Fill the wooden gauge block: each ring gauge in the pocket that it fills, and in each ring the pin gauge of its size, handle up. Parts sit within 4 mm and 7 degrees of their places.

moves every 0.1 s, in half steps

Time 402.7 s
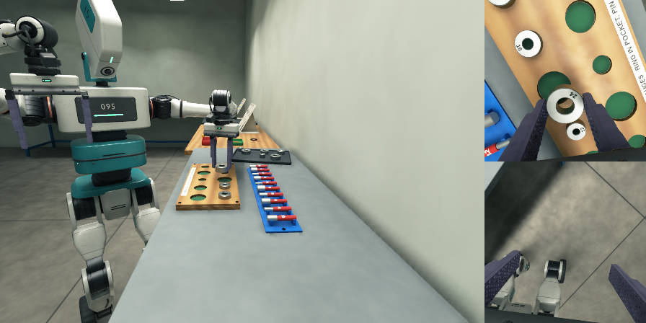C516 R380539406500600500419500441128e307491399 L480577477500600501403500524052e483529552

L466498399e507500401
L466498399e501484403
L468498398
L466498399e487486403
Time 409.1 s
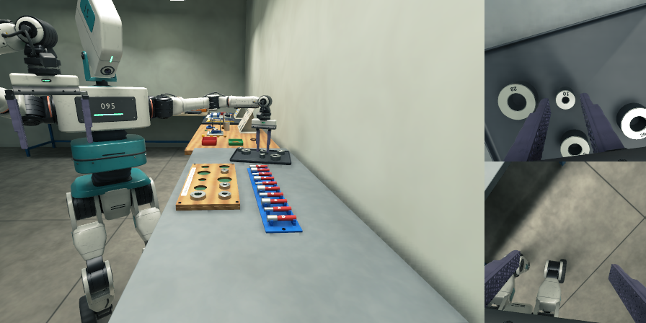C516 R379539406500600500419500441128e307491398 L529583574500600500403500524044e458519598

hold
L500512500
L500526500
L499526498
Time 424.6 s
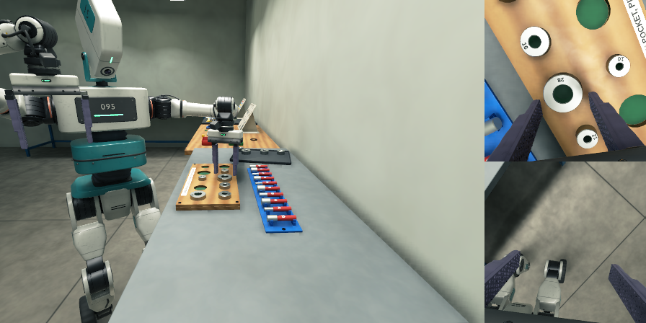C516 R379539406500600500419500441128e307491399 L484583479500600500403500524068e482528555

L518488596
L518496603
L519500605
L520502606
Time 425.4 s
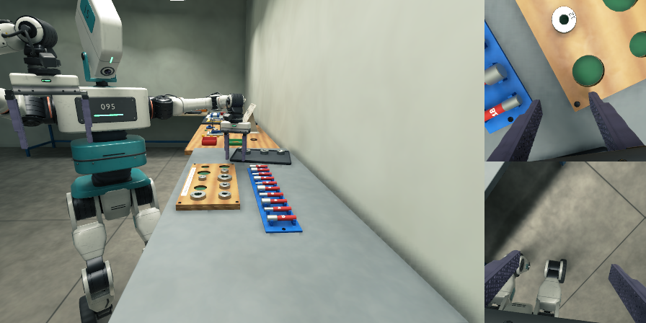C516 R379539406500600500419500441128e307491399 L493581526500600500403500524068e462519594

L520500606e437490556
L518500606
L519500605
L519500605
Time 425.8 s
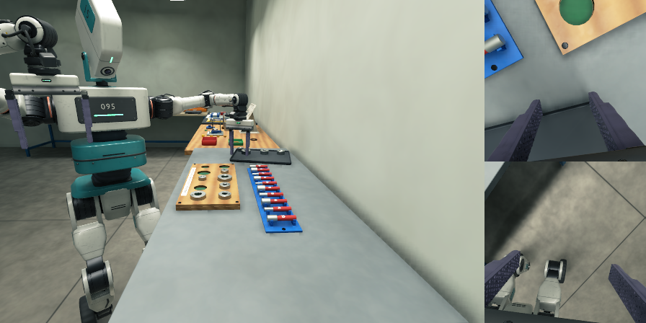C516 R379539406500600500419500441128e307491399 L498581549500600499403500524068e448517605

L520500606
L520498606e453498524
L519498605e460502519
L519500605e466498515
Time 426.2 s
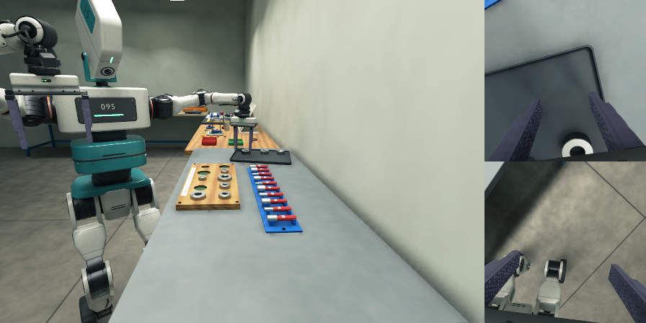C516 R379539406500600500419500441128e307491399 L502581572500600499403500524068e438516611

L520502602e477498509
L517504594e485500506
L513510569e491504504
L509514543
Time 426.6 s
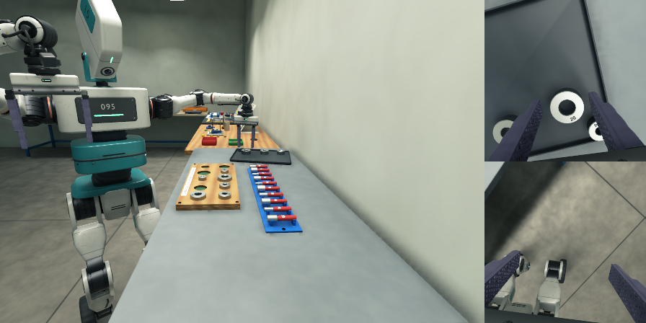C516 R380539406500600500419500441128e307491399 L506582591500600499403500524068e434516612

L505512521
hold
hold
hold
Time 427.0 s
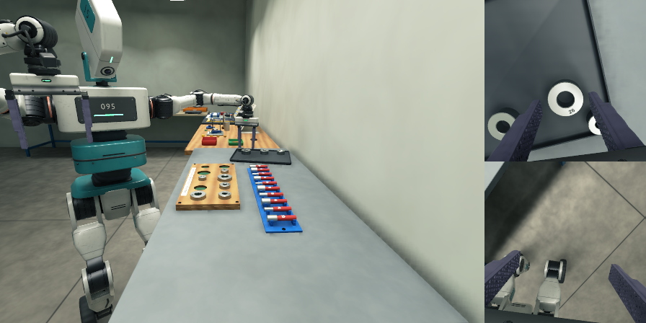C516 R379539406500600500419500441128e307491399 L506583594500600500403500524068e433516613

L499512498
L499524498
L500526500
L500522500
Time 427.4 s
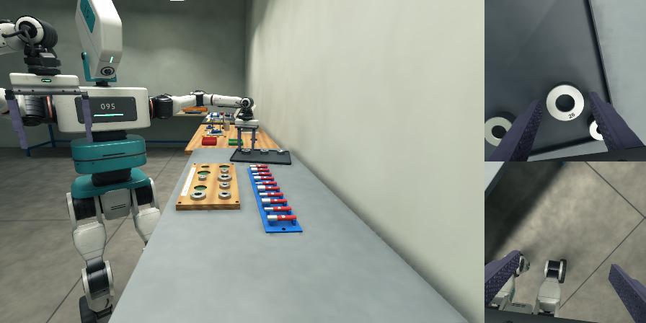C516 R379539406500600500419500441128e307491399 L506587594500600500403500524068e433517613

hold
hold
L500500500
L500500500500500500477
hold
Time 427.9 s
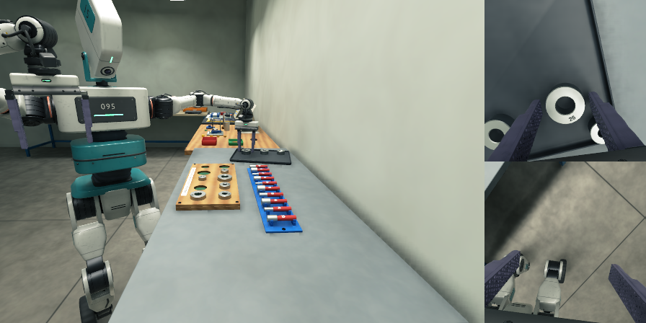C516 R379539406500600500419500441128e307491399 L506589594500600500403500524068e433517613

hold
hold
hold
hold
L498490497
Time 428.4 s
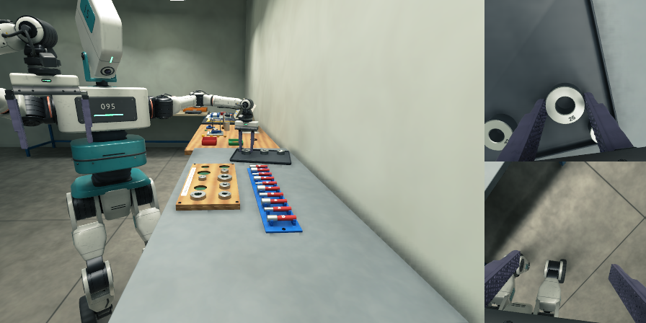C516 R380539406500600500419500441128e307491399 L506589594500600500403500524055e433517613

L496470491
L486458471
L473456438e496494501
L462468414e494498502
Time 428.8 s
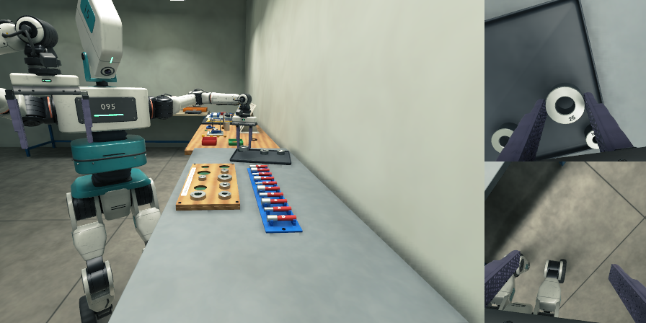C516 R380539406500600500419500441128e307491399 L502581584500600500403500524055e432515613

L457484403e500498500
L454496400e514502495
L454498400
L453498398
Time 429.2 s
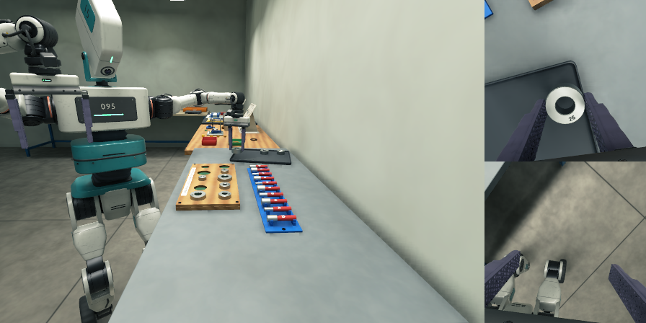C516 R380539406500600500419500441128e307491399 L492580563500600501403500524055e434515612

L453498398
L453498398e548506478
L453500398e558512470
L455498397e566512462
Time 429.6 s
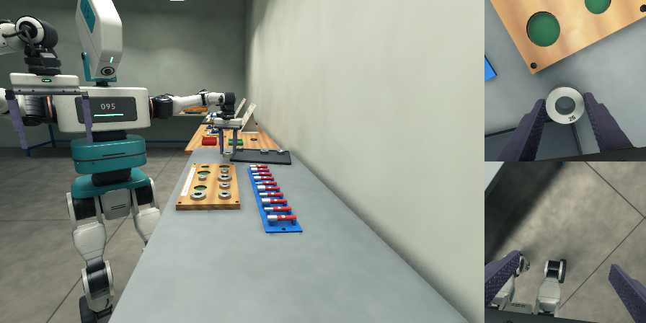C516 R380539406500600500419500441128e307491399 L482580541500600501403500524055e444516607

L453498398e572510453
L453498398e578516441
L453500398
L453498398
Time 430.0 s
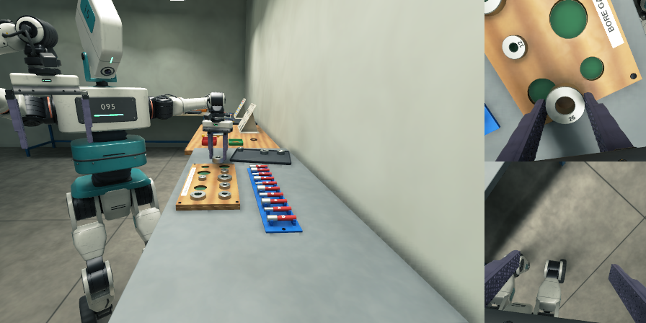C516 R380539406500600500419500441128e307491399 L471580518500600501403500524055e461519595

L454498400
L455498401
L459498409
L468504429
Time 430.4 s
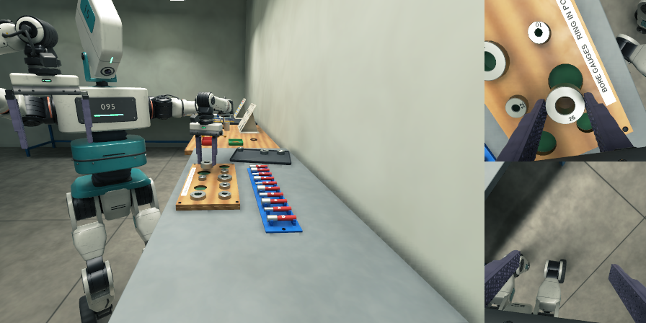C516 R380539406500600500419500441128e307491399 L462580498500600501403500524055e477525572

L482512459
L491514484
L496508495
hold
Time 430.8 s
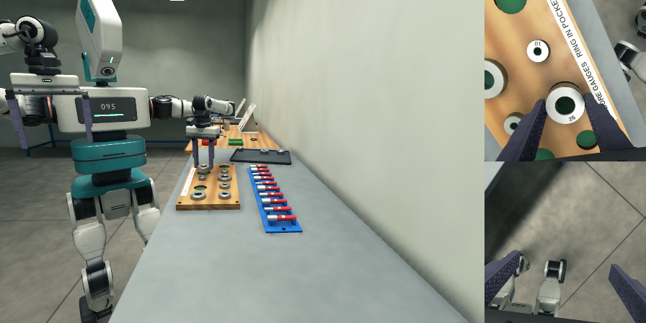C516 R380539406500600500419500441128e307491399 L460582494500600500403500524055e479527566

hold
hold
L501500502
L501504502
L501508502
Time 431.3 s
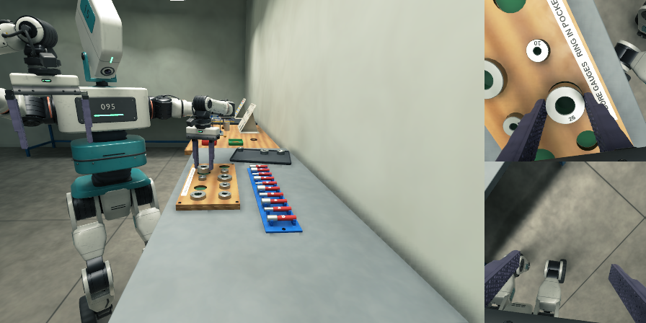C516 R380539406500600500419500441128e307491399 L460583494500600500403500524055e479527566

L500508500
L500508500
L499508498
L498508501
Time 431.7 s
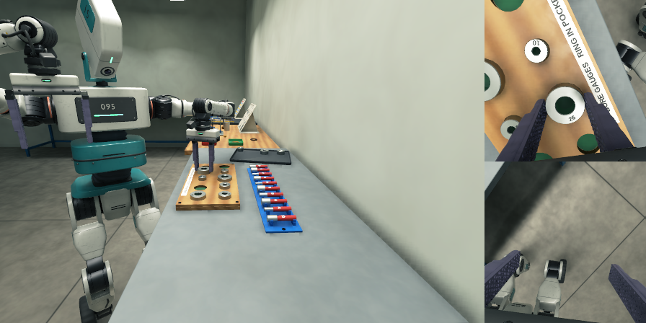C516 R380539406500600500419500441128e307491399 L460586494500600500403500524055e479528566

L498508501
L500506500
hold
hold
L500500500500500500510
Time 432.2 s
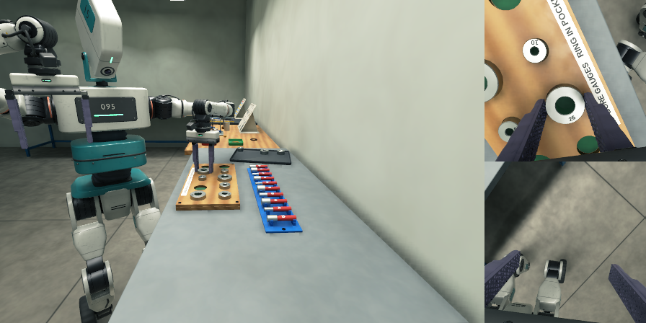C516 R379539406500600500419500441128e307491399 L460587494500600500403500524055e479528567

hold
hold
hold
L501492502
